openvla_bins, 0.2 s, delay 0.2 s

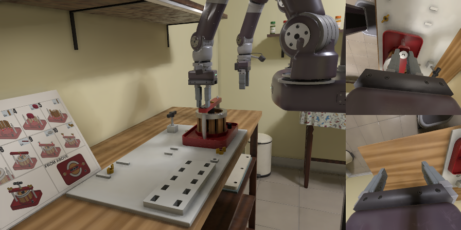R 362 -151 1348, 5 97 24, -42 24 -88, 94. L 112 -41 980, 5 97 24, -91 -6 42, 22. Base. Camera 1222, -5 -97 -24

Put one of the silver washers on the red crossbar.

128 128 128 128 128 128 255 128 126 127 128 128 128 0 128 128 128
